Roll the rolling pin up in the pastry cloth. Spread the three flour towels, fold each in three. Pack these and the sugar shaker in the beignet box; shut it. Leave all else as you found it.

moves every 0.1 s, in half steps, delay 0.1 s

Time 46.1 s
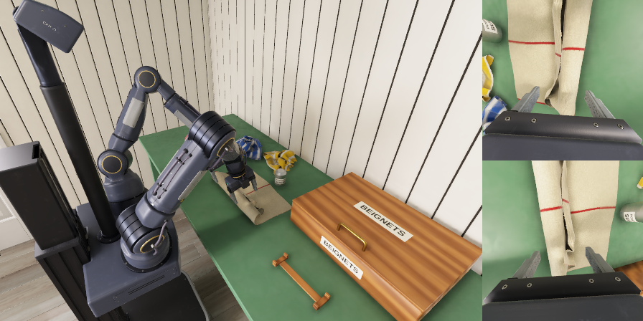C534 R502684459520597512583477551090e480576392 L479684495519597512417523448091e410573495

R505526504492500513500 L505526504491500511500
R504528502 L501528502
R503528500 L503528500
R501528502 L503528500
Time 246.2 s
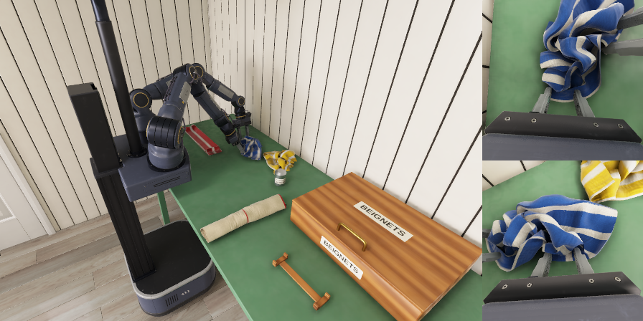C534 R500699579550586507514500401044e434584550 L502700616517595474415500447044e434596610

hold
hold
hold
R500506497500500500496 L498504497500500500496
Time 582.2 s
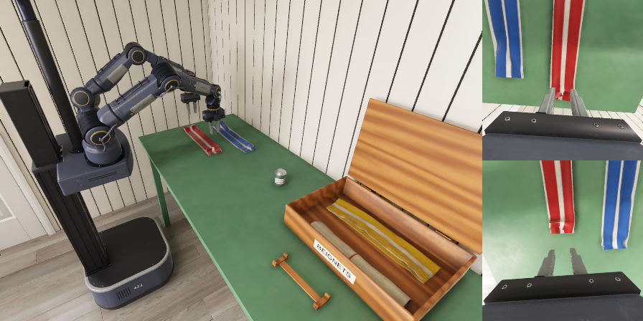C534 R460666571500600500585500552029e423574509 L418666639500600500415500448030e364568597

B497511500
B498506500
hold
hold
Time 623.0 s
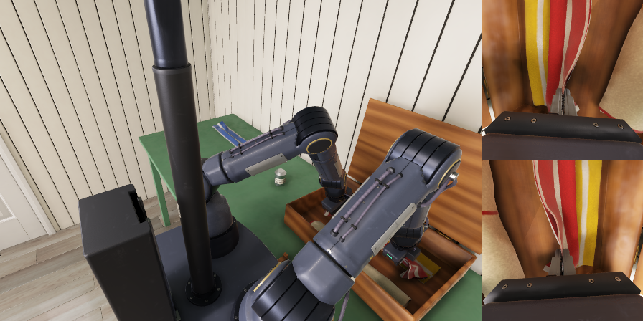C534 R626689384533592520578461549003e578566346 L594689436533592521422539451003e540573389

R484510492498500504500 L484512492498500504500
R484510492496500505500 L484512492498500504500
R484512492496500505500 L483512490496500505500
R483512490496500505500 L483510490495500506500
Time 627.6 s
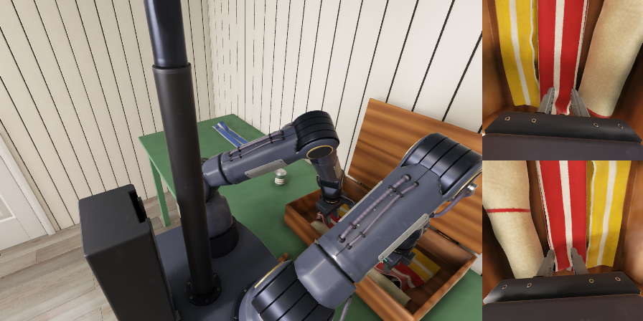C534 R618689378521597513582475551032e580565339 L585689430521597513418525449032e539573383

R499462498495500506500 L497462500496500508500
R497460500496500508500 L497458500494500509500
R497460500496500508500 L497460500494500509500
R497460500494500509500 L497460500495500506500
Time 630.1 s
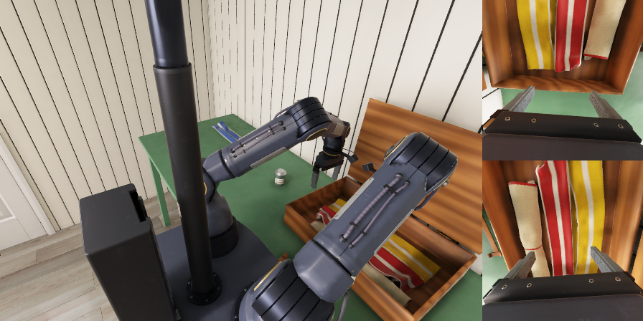C534 R611665407496600497585506553110e578570349 L580665456496600497415495447110e539571402

hold
hold
L500500500
hold
hold
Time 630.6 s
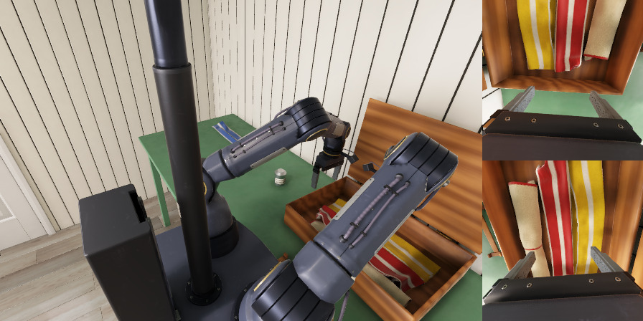C534 R611665407496600497585505553110e578569349 L581665456496600497415495447110e539571402

L499498498
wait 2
B500501500
B500504500
B500510500
B500516500
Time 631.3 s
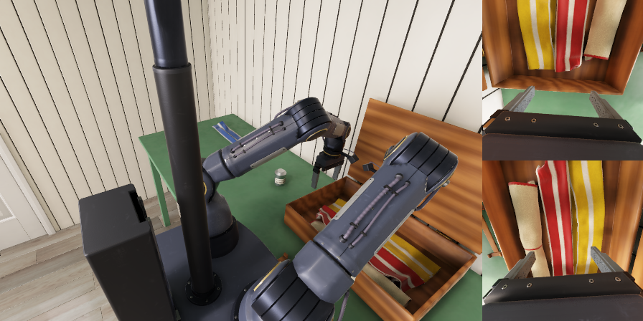C534 R610665408496600497585505553110e577569350 L580665457496600497415495447110e538572403

B500521500
B500526500
B500531500
B500536500
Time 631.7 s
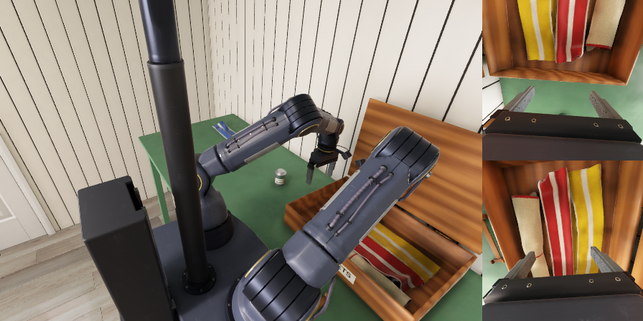C534 R606665415496600497585505553110e574569357 L576665464496600497415495447110e535572410

B500540500
B500544500
B500548500
B500553500
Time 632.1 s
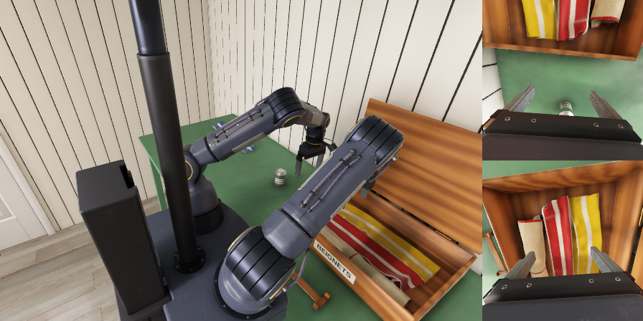C534 R596665432496600497585505553110e562569376 L566665481496600497415495447110e523572429

B500558500
B500561500
B500563499
B500567499
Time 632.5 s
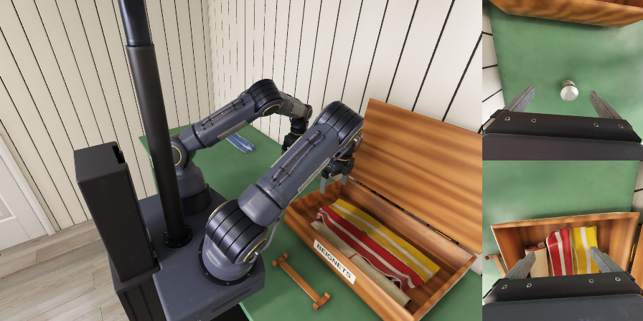C534 R585665451496600497585505553110e552569392 L555665500496600497415495447110e513572445

B500568500
B500569500
B500572500
B500574500
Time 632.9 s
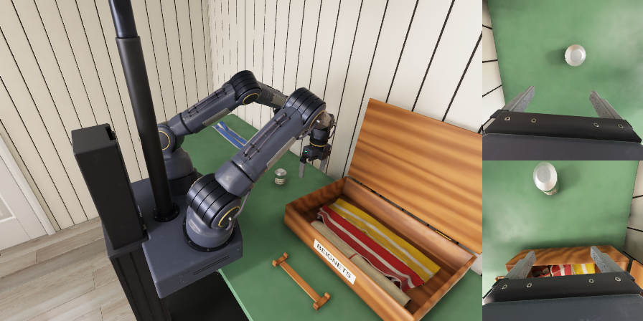C534 R570665476496600497585505553110e537569418 L540665525496600497415495447110e498572471

B500573500
B500574500
B499573500
B499575500
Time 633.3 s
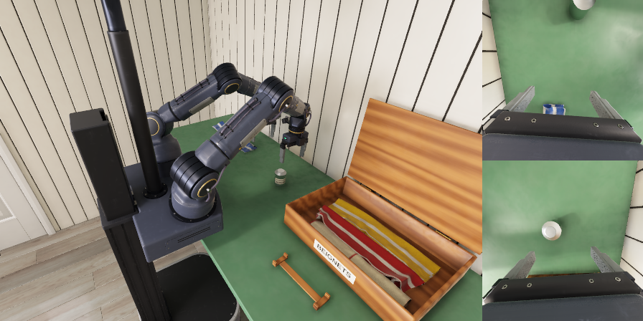C534 R553665504496600497585505553110e521569445 L523665553496600497415495447110e482572498

B500572500
B500573500
B500572500
B500571500
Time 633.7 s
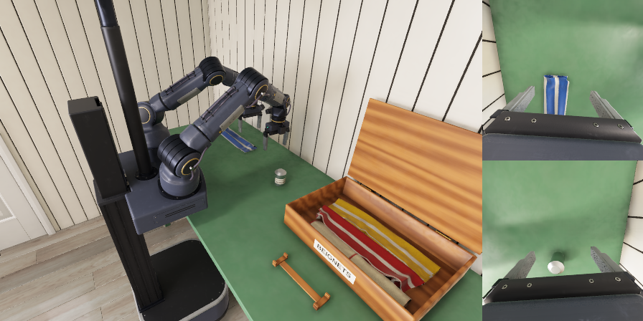C534 R537665531496600497585505553110e504569472 L507665580496600497415495447110e465572526

B500567500
B500564500
B500562499
B500559499
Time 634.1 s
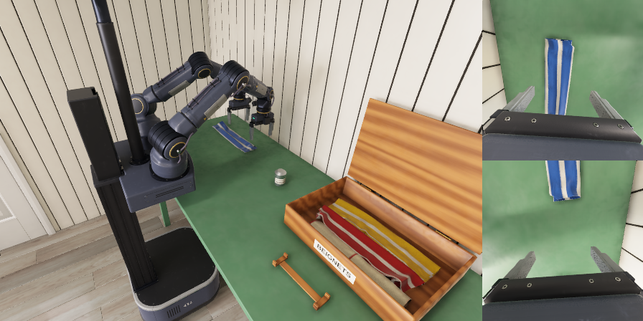C534 R521665556496600497585505553110e489569498 L491665605496600497415495447110e450572551

B500554500
B500552500
B500548500
B500543500
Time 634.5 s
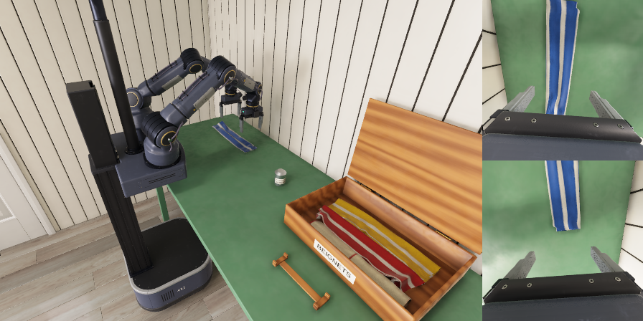C534 R509665577496600497585505553110e476569519 L479665626496600497415495447110e438572572

B500538500
B500534500
B500529500
B500524500
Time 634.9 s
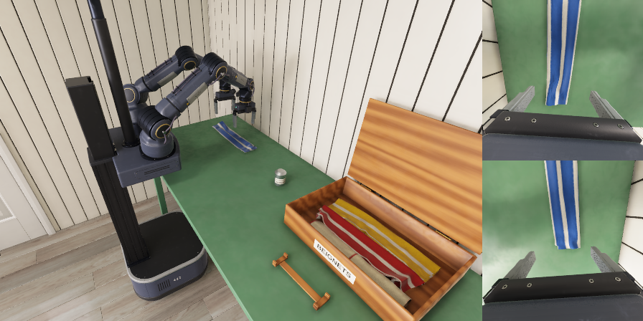C534 R500665592496600497585505553110e468569534 L470665641496600497415495447110e429572587

B500519500
B500513500
B500508500
R499498496
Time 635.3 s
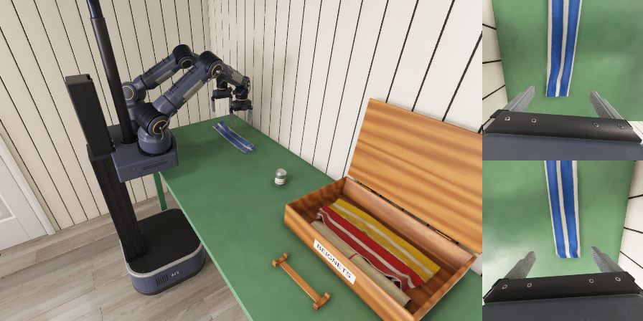C534 R496665600496600497585505553110e463569541 L466665649496600497415495447110e425572594

hold
hold
hold
hold
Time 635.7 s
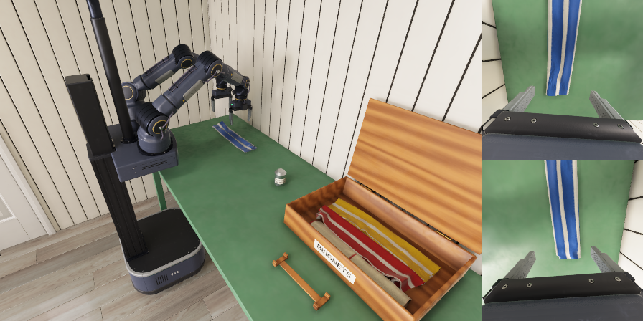C534 R496665600496600497585505553110e463569542 L466665649496600497415495447110e424572595

R502518499 L499518498
R503538498 L503538498
R505548496 L503546498
R504546499 L503546498
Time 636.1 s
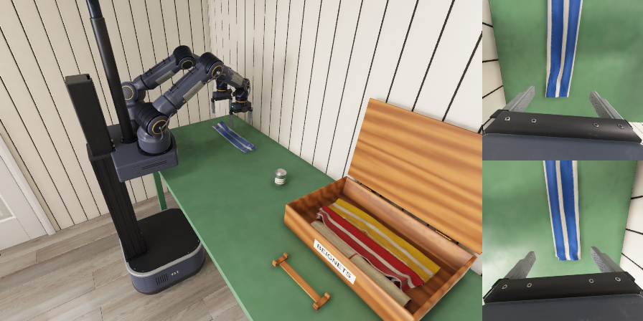C534 R496669600496600497585505553110e464572542 L466669649496600497415495447110e425574596

R504544499 L502546496
R504546499 L502546496e518536504
R506544498 L503544498
R505546496 L503544498
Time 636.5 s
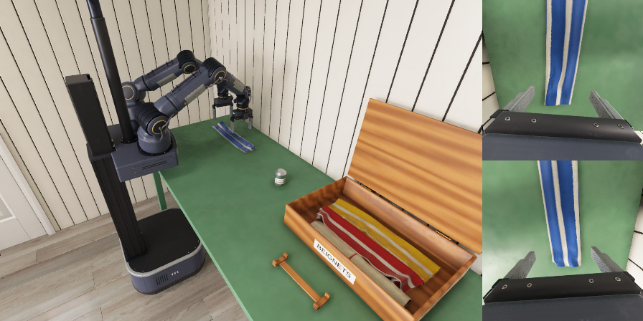C534 R497679600496600497585506553110e466578545 L467679648496600497415495447110e428580597

R503546498 L503546498
R504544499 L503544498
R503538498 L500538497
R500532497 L499532498
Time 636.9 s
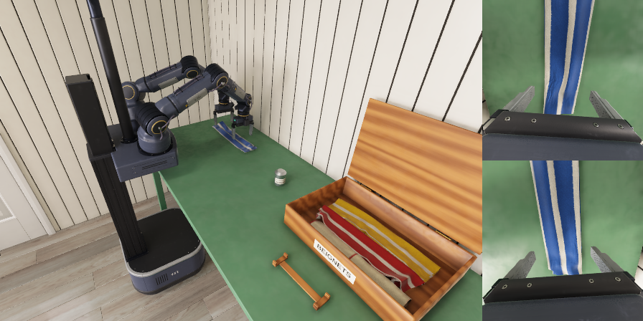C534 R499689600496600497585506553110e468584547 L468689648496600497415495447110e431586598

R497530500 L499530498
R497530500 L499528498
R497522500 L497522500e507524500
R496516498 L496516498
